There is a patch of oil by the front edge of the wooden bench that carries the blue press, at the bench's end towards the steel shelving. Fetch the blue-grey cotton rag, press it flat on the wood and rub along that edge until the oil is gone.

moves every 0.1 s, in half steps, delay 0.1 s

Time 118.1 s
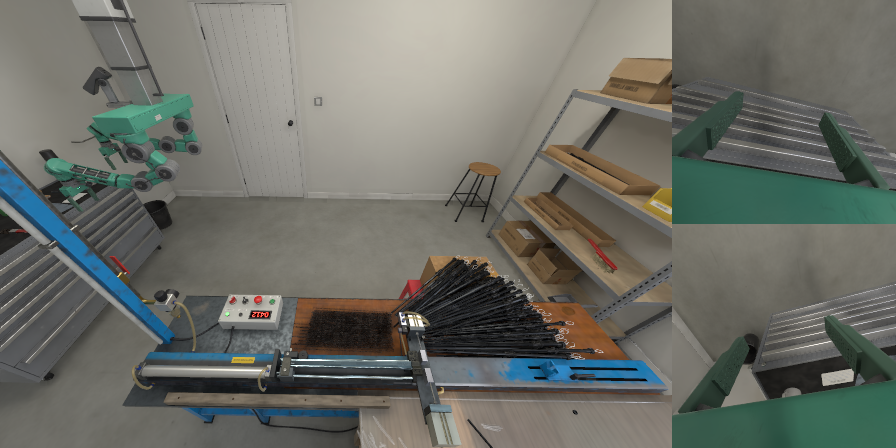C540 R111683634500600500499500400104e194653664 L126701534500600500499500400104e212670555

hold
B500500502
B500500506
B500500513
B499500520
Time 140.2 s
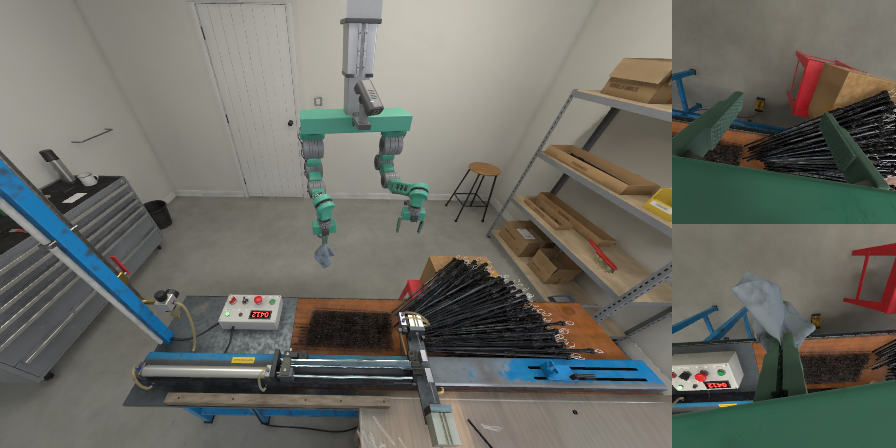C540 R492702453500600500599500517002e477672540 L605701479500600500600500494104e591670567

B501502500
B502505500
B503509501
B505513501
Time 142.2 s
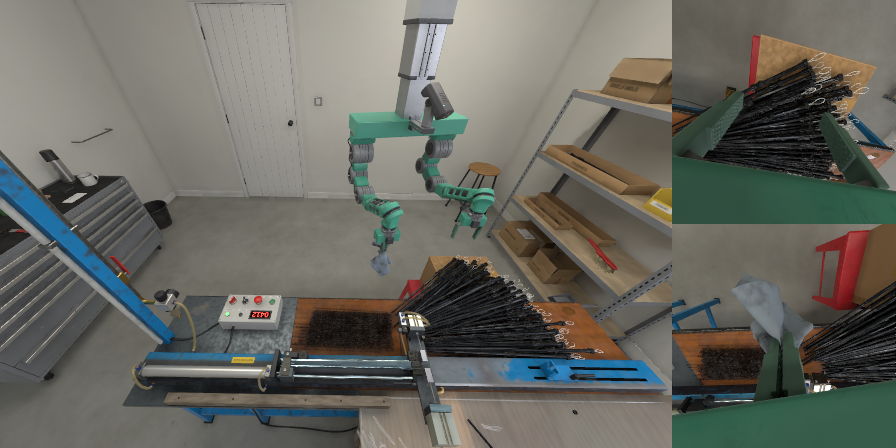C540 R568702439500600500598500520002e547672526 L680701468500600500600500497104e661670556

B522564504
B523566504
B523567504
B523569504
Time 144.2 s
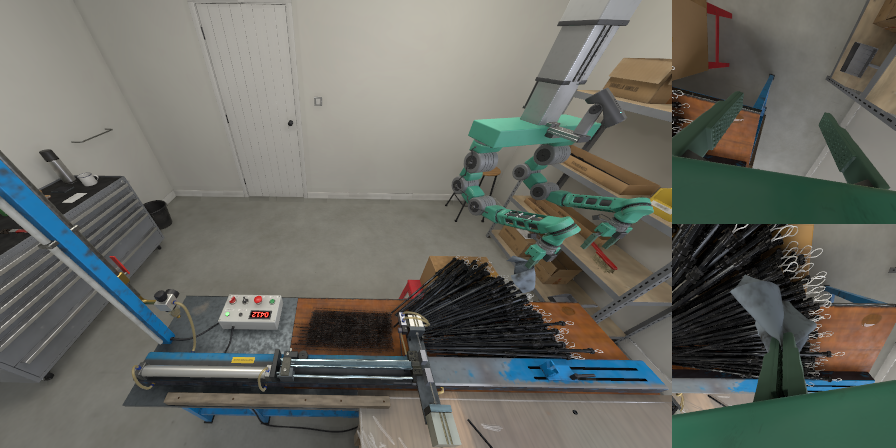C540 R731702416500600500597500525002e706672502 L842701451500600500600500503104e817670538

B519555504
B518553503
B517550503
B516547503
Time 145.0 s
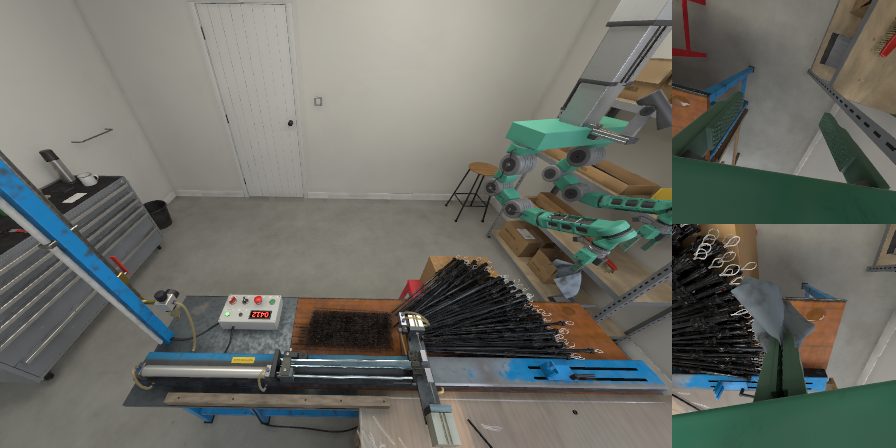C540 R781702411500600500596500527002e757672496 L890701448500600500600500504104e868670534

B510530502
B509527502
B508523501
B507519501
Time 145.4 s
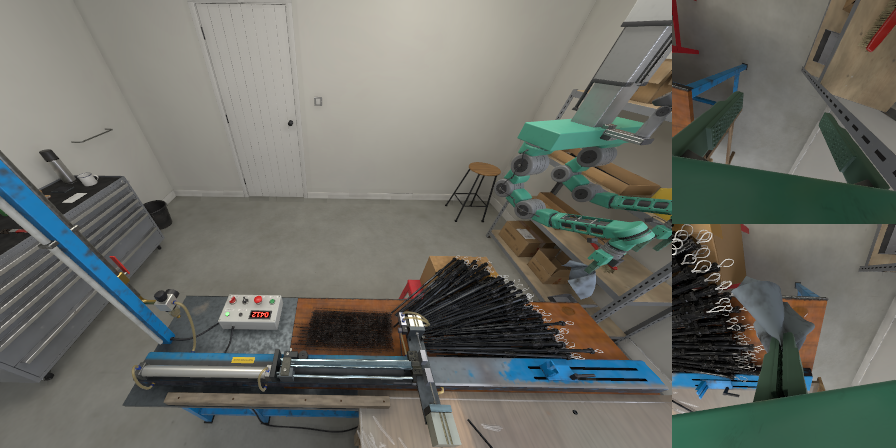C540 R793702410500600500596500528002e767672495 L902701447500600500600500505104e878670534

B505515501
B504511501
B503508500
hold
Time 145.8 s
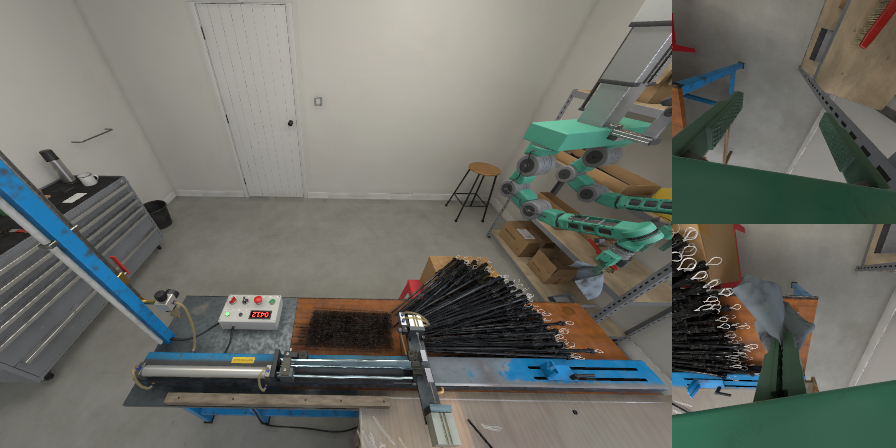C540 R800702409500600500596500528002e775672494 L909701447500600500600500505104e886670533

hold
hold
hold
hold
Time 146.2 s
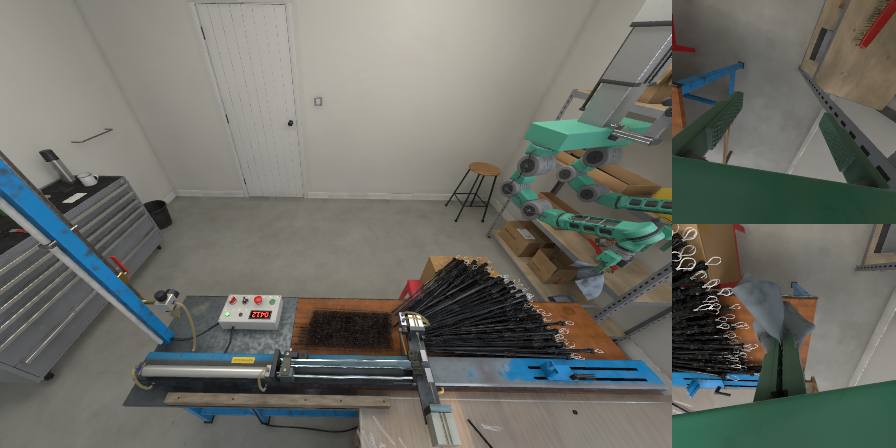C540 R800702409500600500596500528002e776672494 L909701447500600500600500505104e887670533

hold
hold
hold
hold
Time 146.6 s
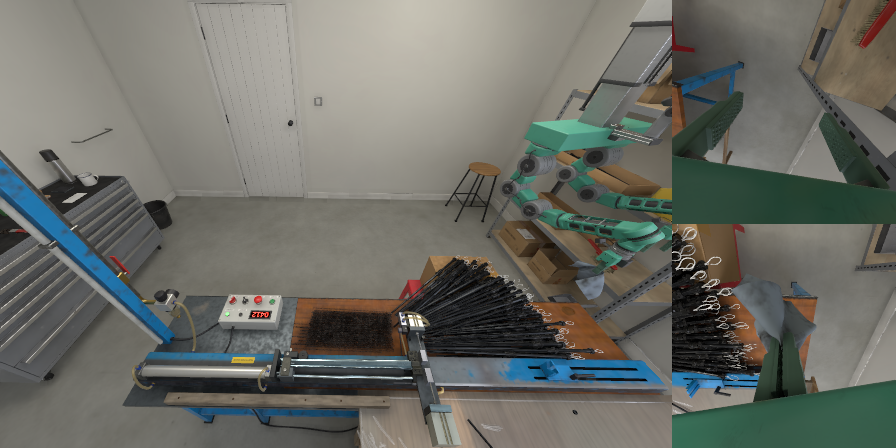C540 R800702409500600500596500528002e776672494 L909701447500600500600500505104e887670533

hold
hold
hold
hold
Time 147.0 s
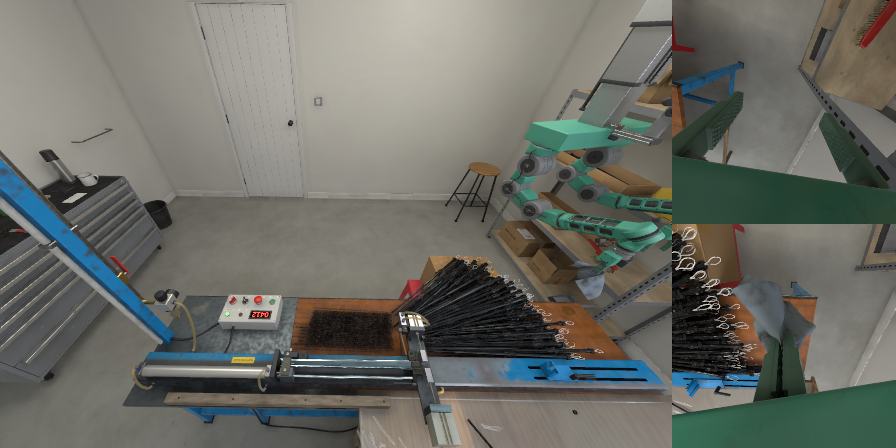C540 R800702409500600500596500528002e776672494 L909701447500600500600500505104e887670533

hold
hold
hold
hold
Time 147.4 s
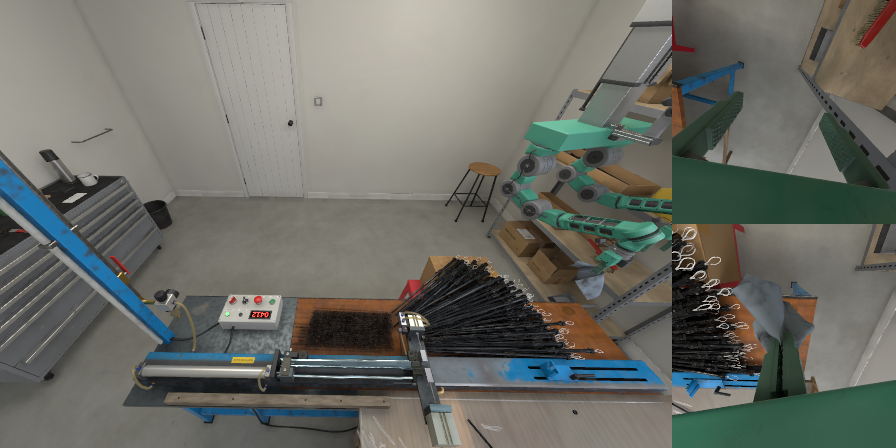C540 R800702409500600500596500528002e776672494 L909701447500600500600500505104e887670533

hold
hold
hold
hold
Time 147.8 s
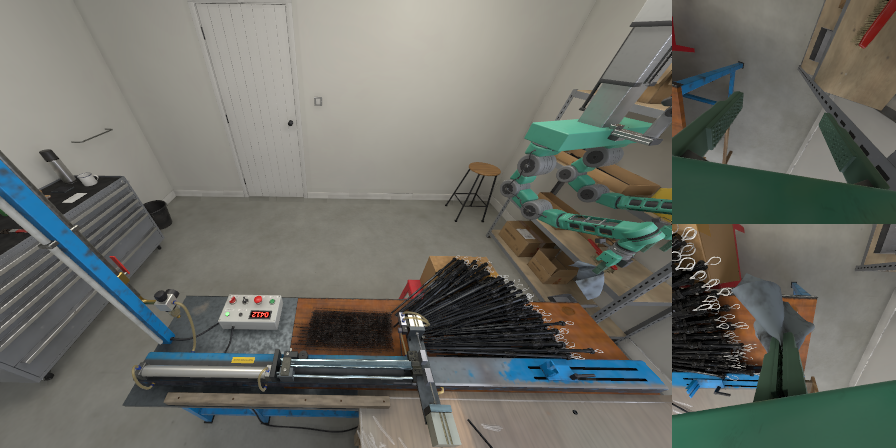C540 R800702409500600500596500528002e776672494 L909701447500600500600500505104e887670533

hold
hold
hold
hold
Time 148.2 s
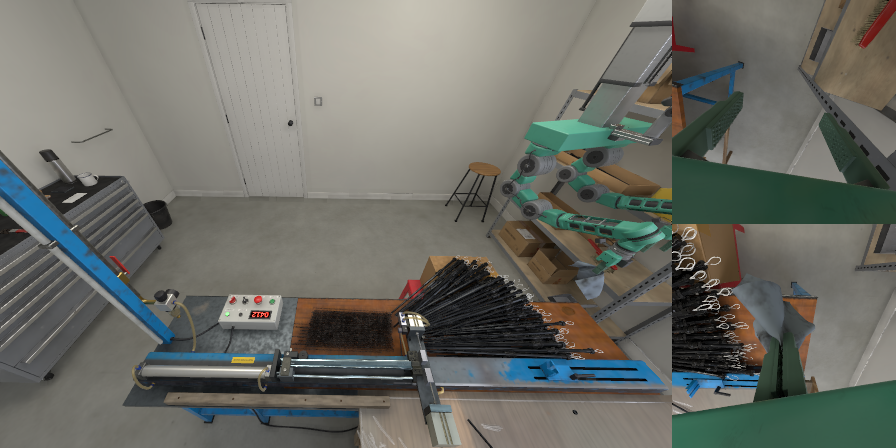C540 R800702409500600500596500528002e776672494 L909701447500600500600500505104e887670533

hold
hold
R498502498
R492518491
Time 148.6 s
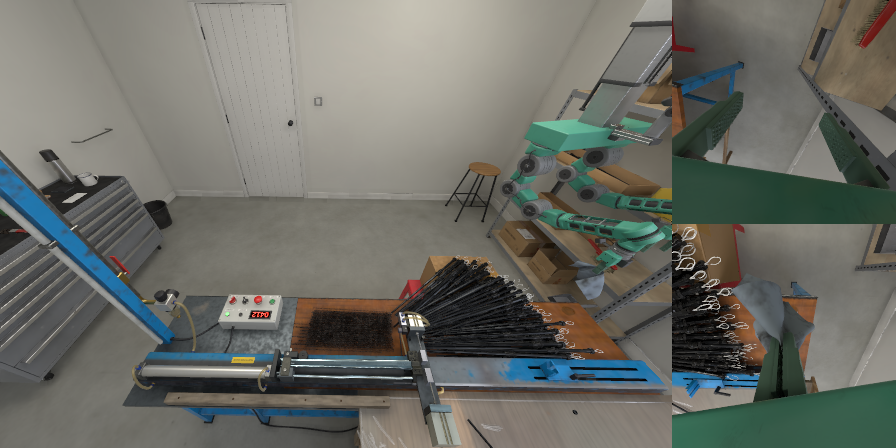C540 R800702409500600500596500528002e776672494 L909701447500600500600500505104e887670533

R485540482500502500500e495512495
R477560473500504500500e495518495
R472572468
R470584466498504500500
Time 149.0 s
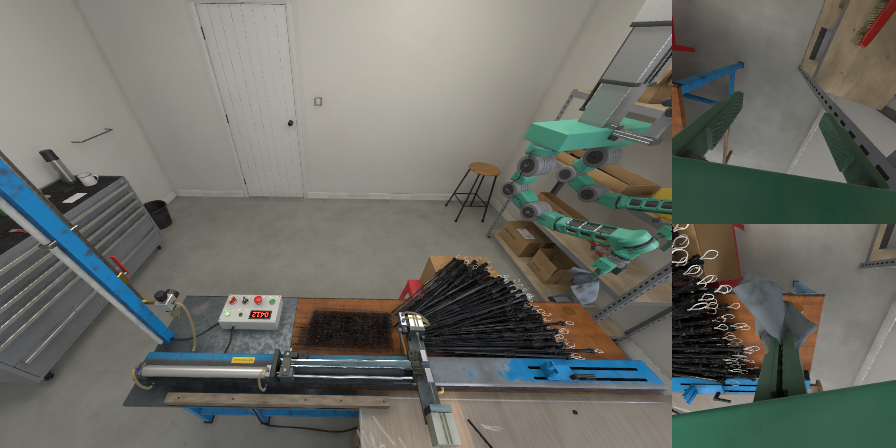C540 R796711405500600501597500526002e775674493 L909702447500600500600500505104e887670533

R472592466498506500500
R477602473498506498500
R485602480498504498500
R490606489
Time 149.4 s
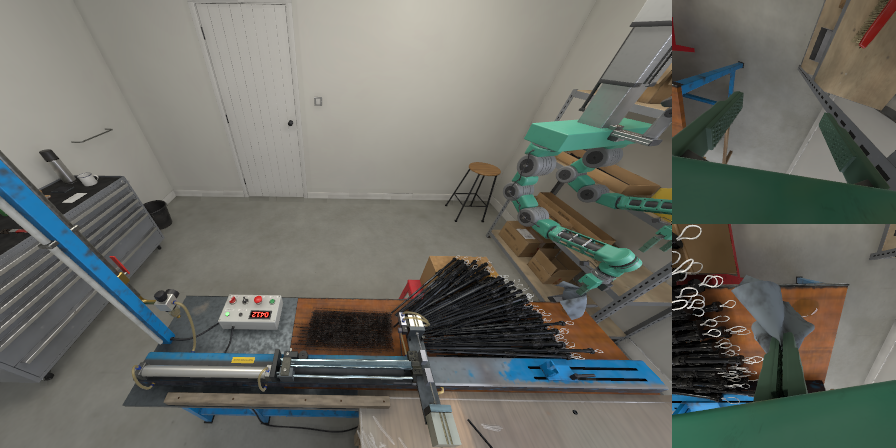C540 R791731398500600500597500522002e774681490 L909701447500600500600500505104e887670533

R497606494498502500500
R500604500
R500596502
R500582500
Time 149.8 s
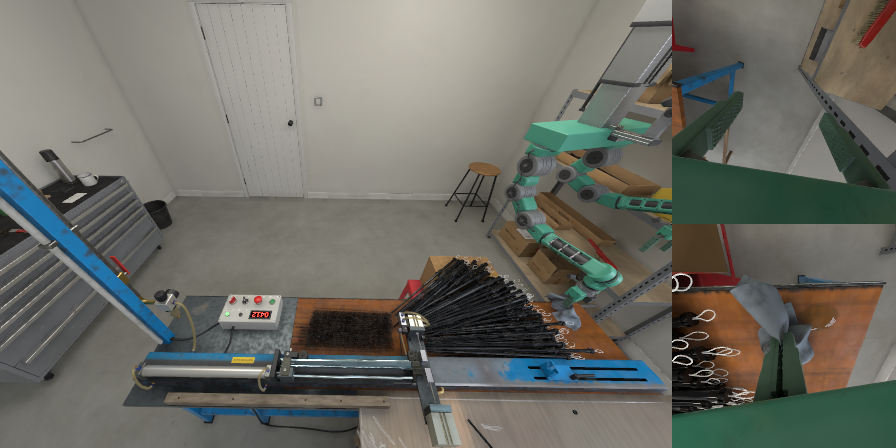C540 R790753397500600500598500521002e773687490 L909701447500600500600500505104e887670533

R500566500
R500546500
R504530501
R518516501
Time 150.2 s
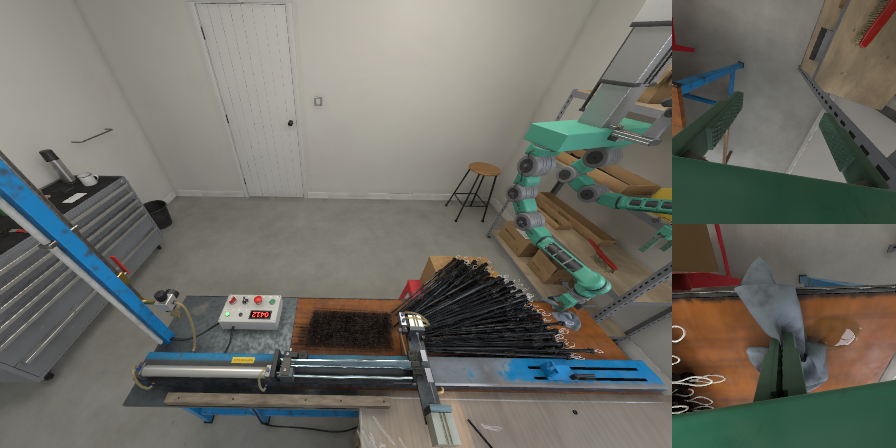C540 R790765397500600500598500521002e773689490 L909701447500600500600500505104e887670533

R539512504
R566512505
R584512506
R590512507
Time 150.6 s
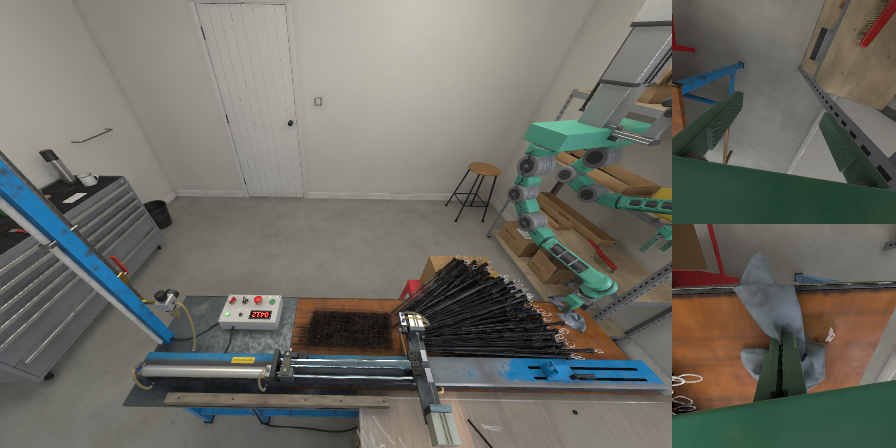C540 R799765396500600499598500521002e776689488 L909701447500600500600500505104e887670533

R588512508
R574512508
R552512510
R512512514
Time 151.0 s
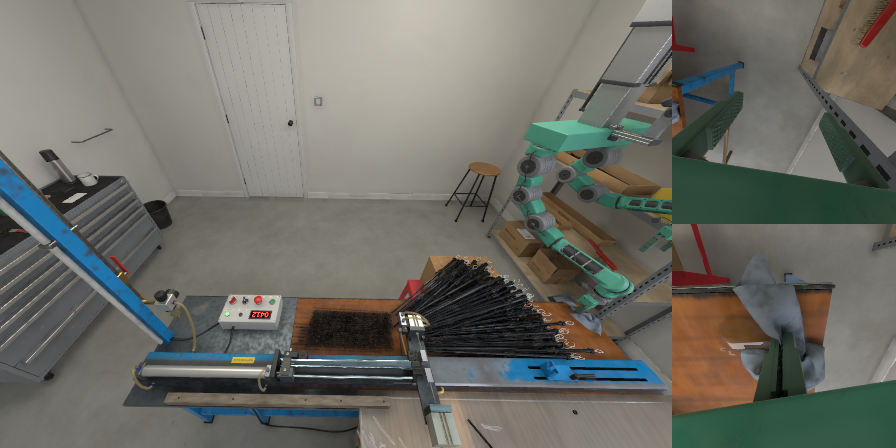C540 R816765396500600499598500521002e783686484 L909701447500600500600500505104e887670533

R475512518
R439512526
R414512529
R404512522
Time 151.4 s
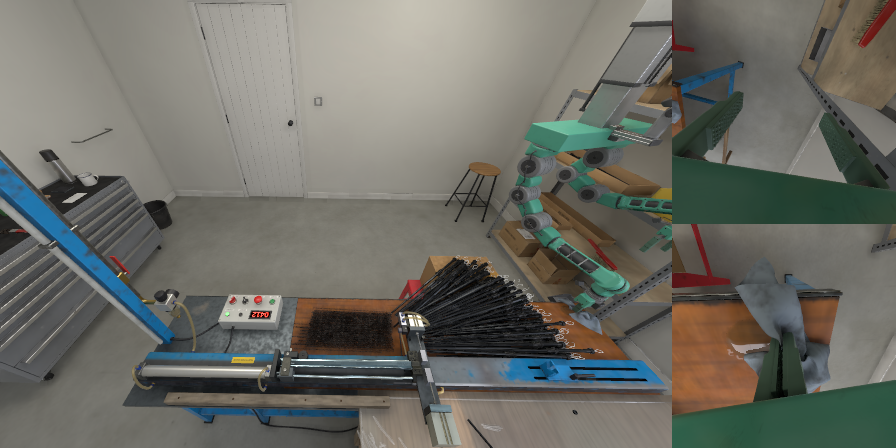C540 R807765399501600499598499521002e778689489 L910701447500600500600500505104e887670533

R407512513
R420512509
R439512508
R463512508
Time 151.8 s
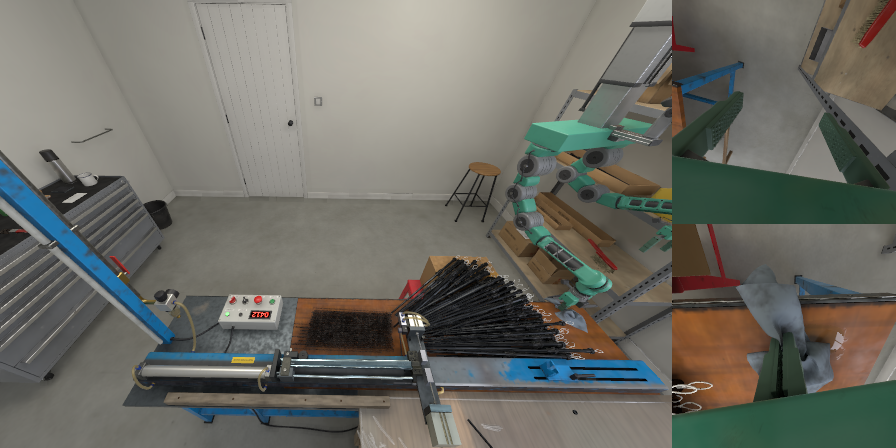C540 R792765399501600499598499521002e773691492 L909701447500600500600500505104e887670533

hold
hold
hold
R512512508
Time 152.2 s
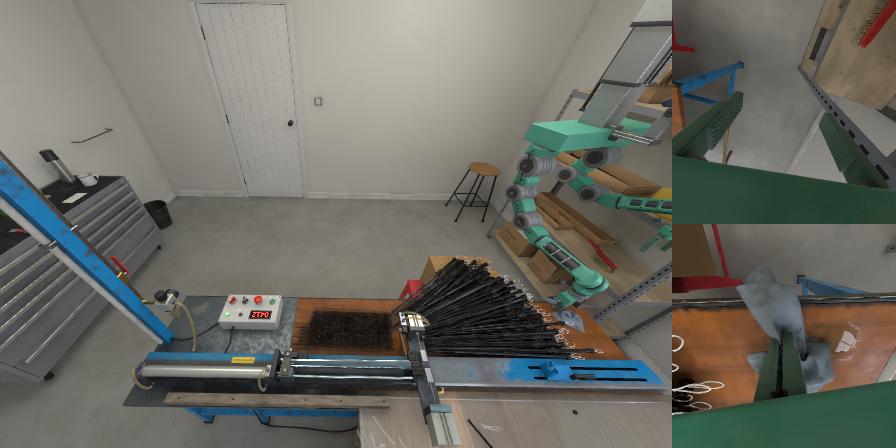C540 R791765399501600499598499521002e773691493 L909701447500600500600500505104e887670533

R534512507
R562514506
R586514506
R592514507
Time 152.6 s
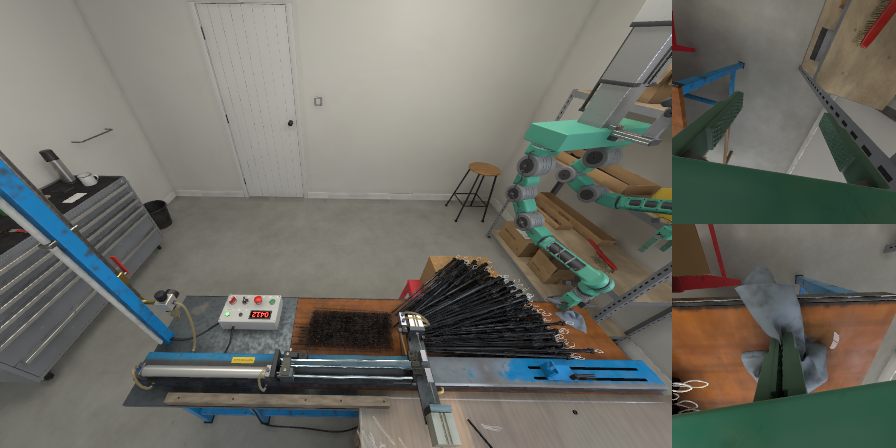C540 R798765399500600499598501521002e775690491 L909701447500600500600500505104e887670533

R591514509
R575514510
R554514509e520486485
R515514508
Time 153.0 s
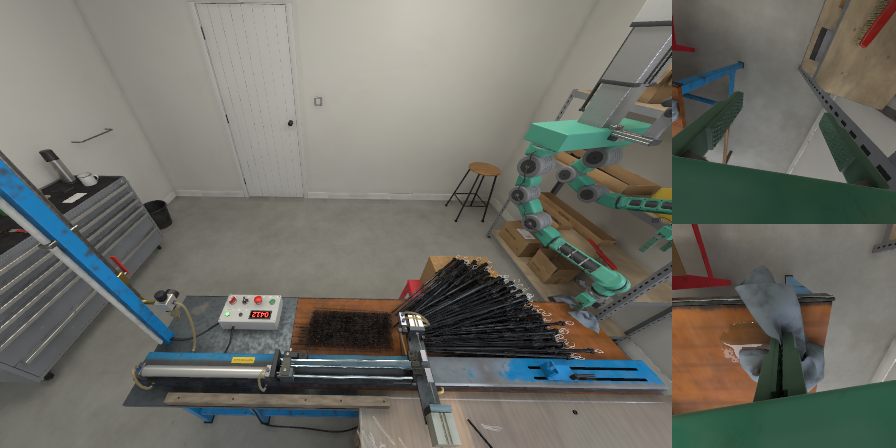C540 R815765399500600499598501521002e781688487 L909701447500600500600500505104e887670533

R477514506
R440514504
R411514501
R399514503
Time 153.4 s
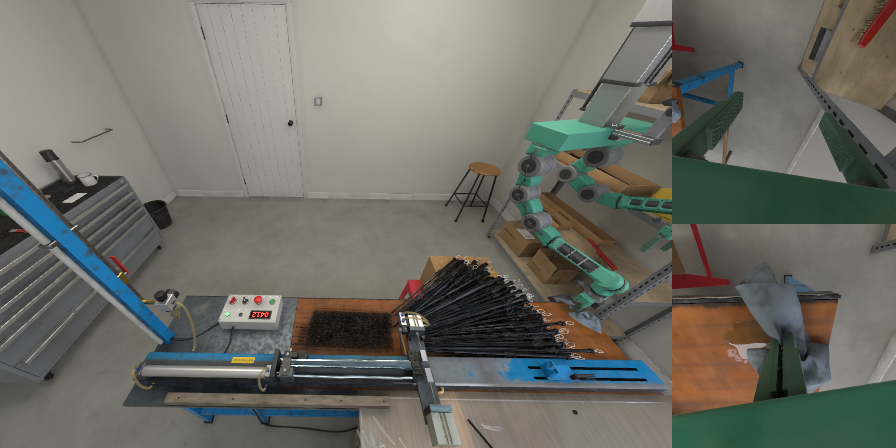C540 R810765398501600499598499521002e780687487 L910701447500600500600500505104e887670533

R404514508
R421514511
R443514509
R481514505
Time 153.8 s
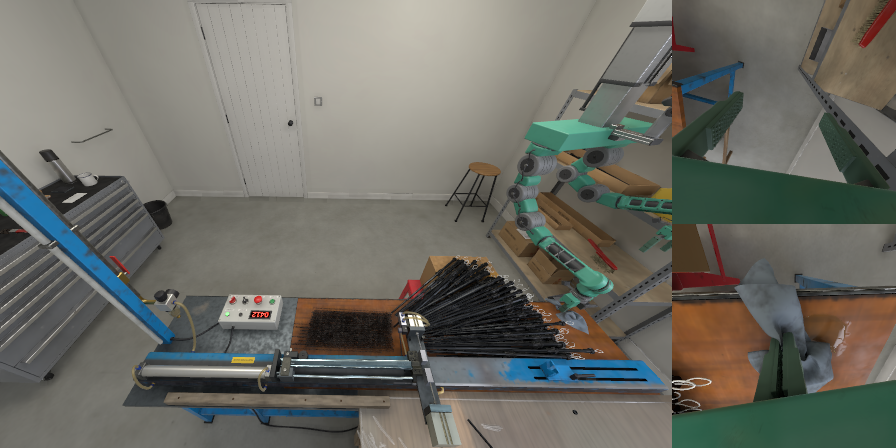C540 R793765398501600499598499521002e774689490 L909701447500600500600500505104e887670533

R518514499
R554514493
R583514488
R598514494
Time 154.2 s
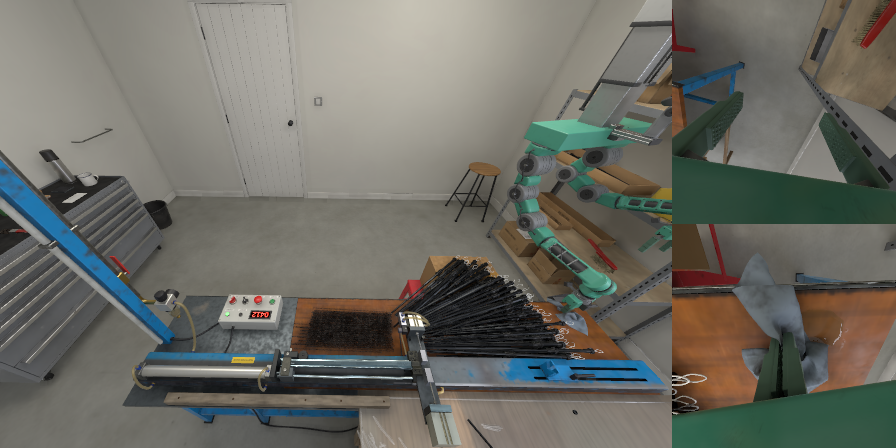C540 R798765395500600499598500521002e775688488 L908702447500600500600500505104e886670533

R594514503
R577514510
R555514511
R516514510
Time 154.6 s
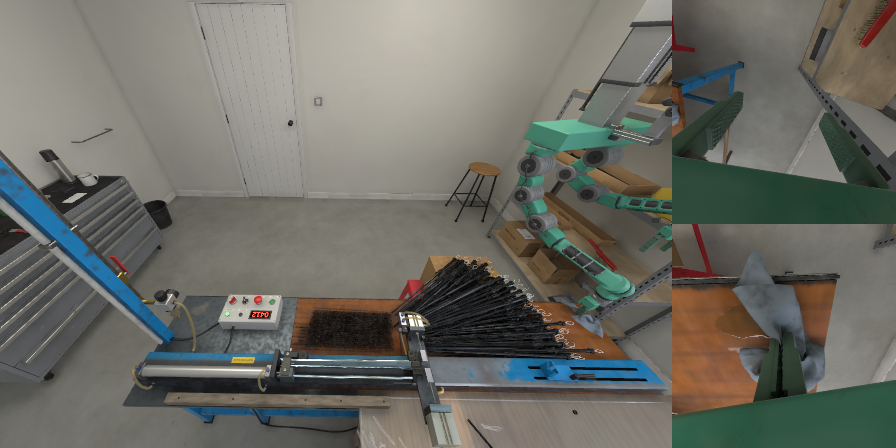C540 R815765394500600499598501521002e782685482 L909701447500600500600500505104e887670533

R475514506
R440514504
R411514501
R399514503
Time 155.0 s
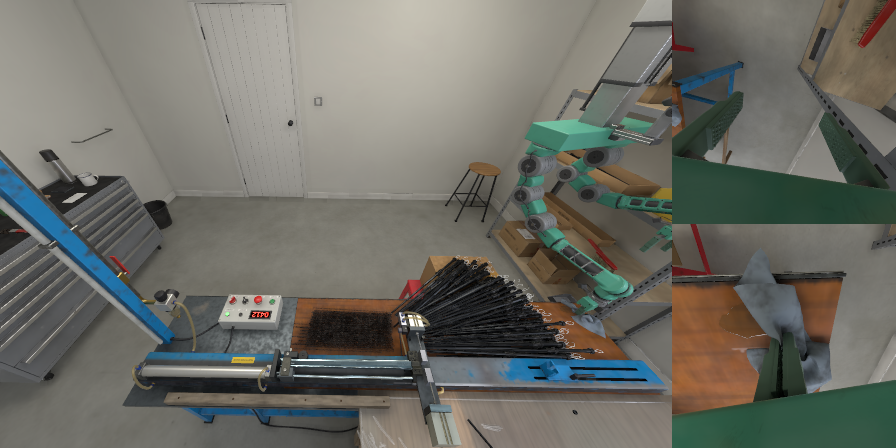C540 R810765393501600499598499521002e781685483 L910701447500600500600500505104e887670533

R404514508
R420514509
R443514509
R481514509
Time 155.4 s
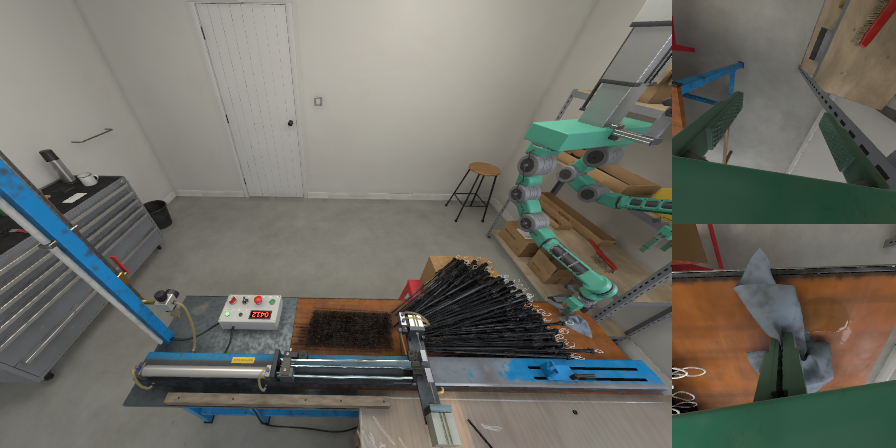C540 R793765393501600499598499521002e775687485 L909701447500600500600500505104e887670533

R520514509
R556514509
R583514509
R597514510
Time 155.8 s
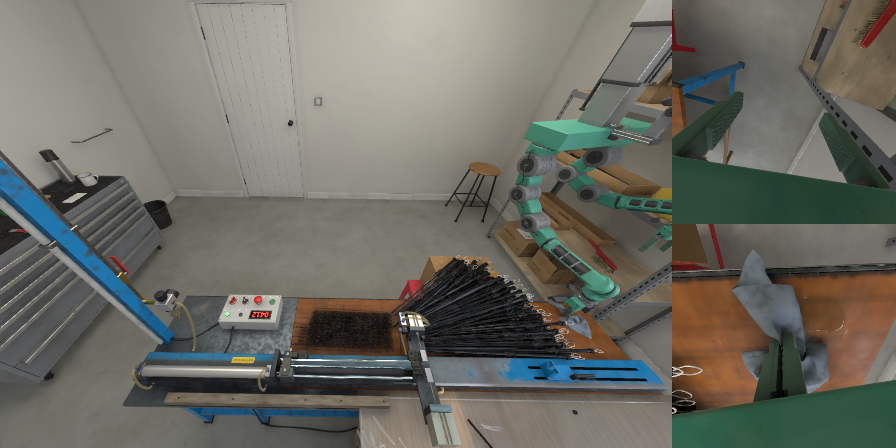C540 R800765392500600499598501521002e777687484 L909701446500600500600500505104e886670533

R593514511
R577514510
R554514509
R516514510
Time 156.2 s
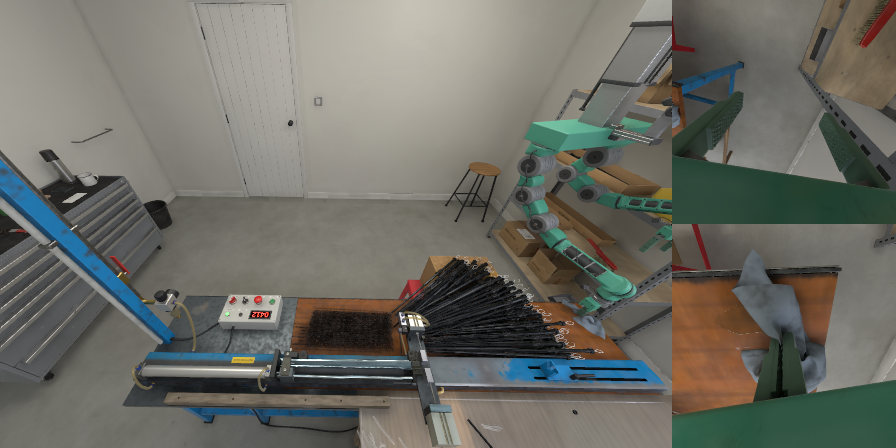C540 R815765392500600499598501521002e782685481 L909701447500600500600500505104e887670533

R477514510
R441514512
R411514511
R398514511
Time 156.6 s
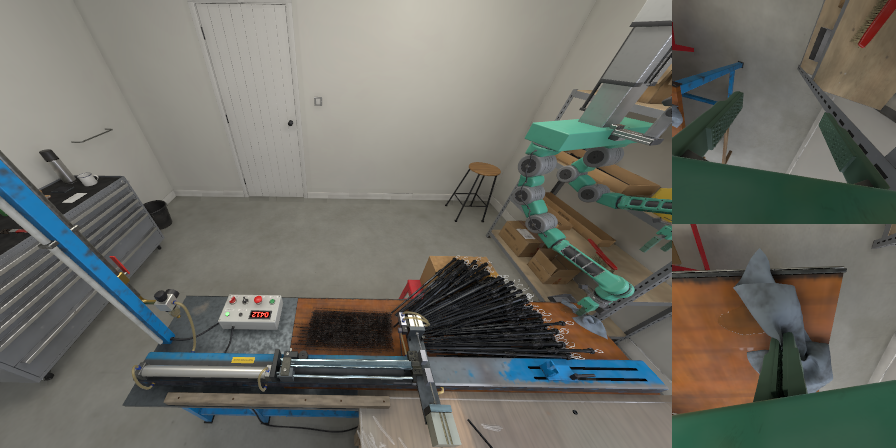C540 R810765393501600499598499521002e781685482 L910701447500600500600500505104e887670533

R402514510
R420514509
R442514508
R475510494498500502500
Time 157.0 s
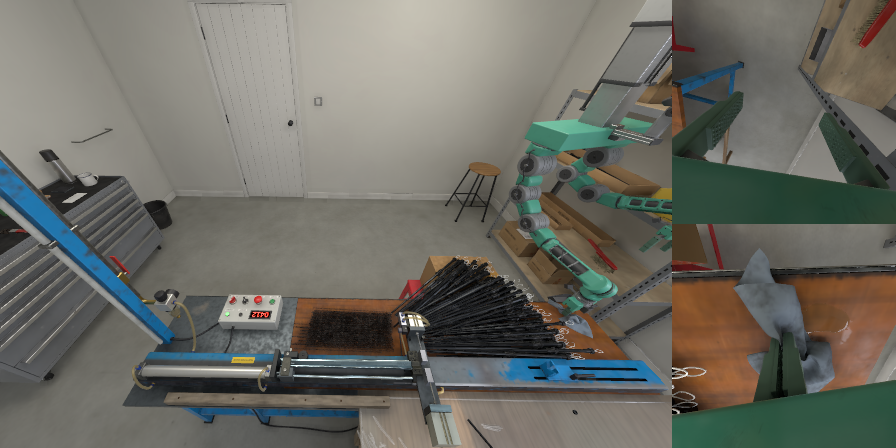C540 R793765393501600499598499521002e775688485 L909701447500600500600500505104e887670533

R506508477494500501500
R528504451488500500500
R539500429483500497500
R534498413479500495500
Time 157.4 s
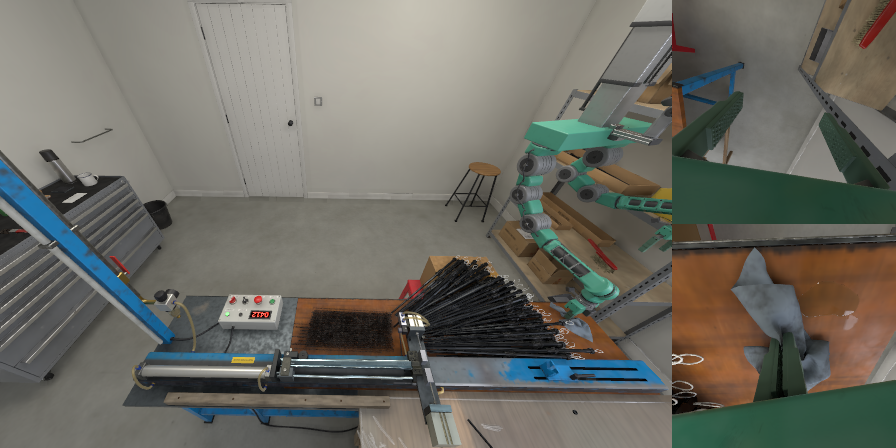C540 R795765386501600493598500521002e775686482 L909702447500600500600500505104e887670533

R523496407477500496500
R515496416481500497500
R509496434485498496500
R505498455489498498500
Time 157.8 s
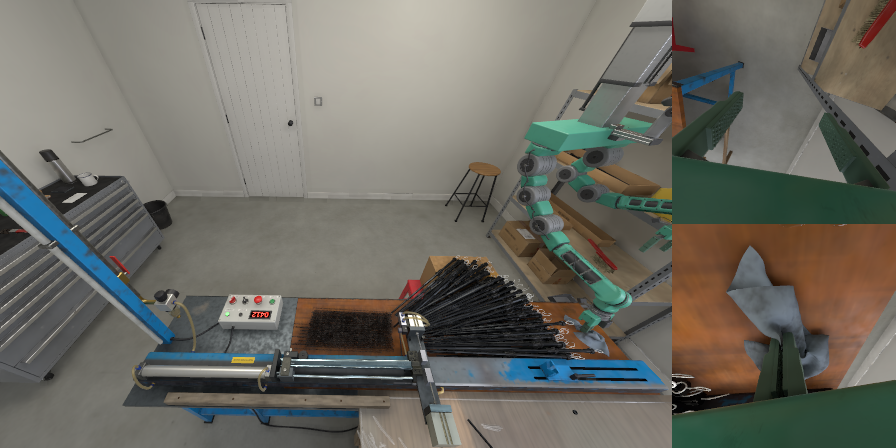C540 R799764368504598480598500521002e778680472 L909701447500600500600500505104e887670533

R502500473492500499500
R500500488
R501500496
hold
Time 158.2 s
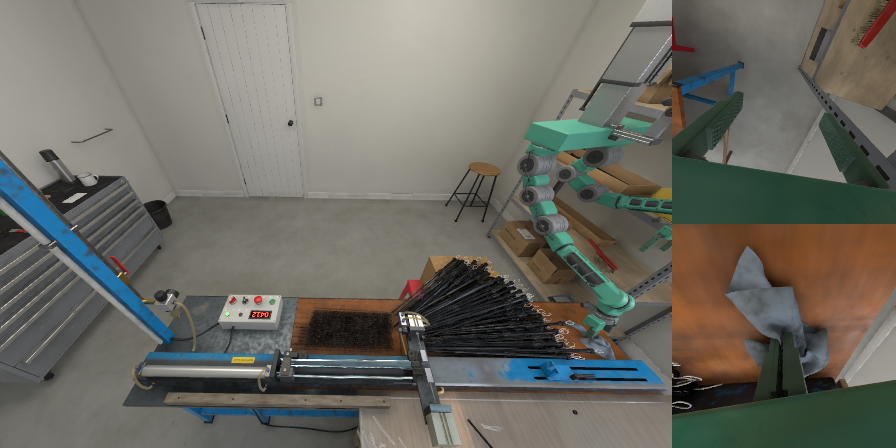C540 R800764363505597476598501521002e779677468 L909701447500600500600500505104e887670533

hold
R495502519504500499500
R490504538508500501500
R484510561512500502500
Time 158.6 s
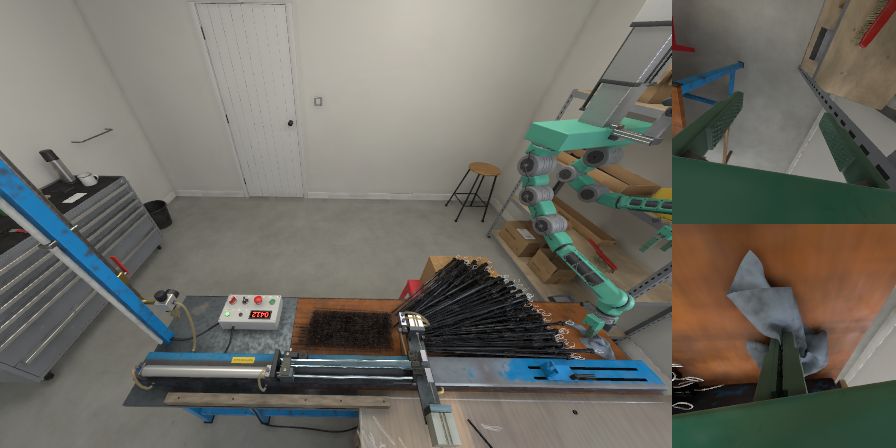C540 R799764365505597477598500521002e778678468 L909701447500600500600500505104e887670533

R480510576515500504500
R476512587517500503500
R475514591519500505500e488524553 Le500502500
R477516591519500505500
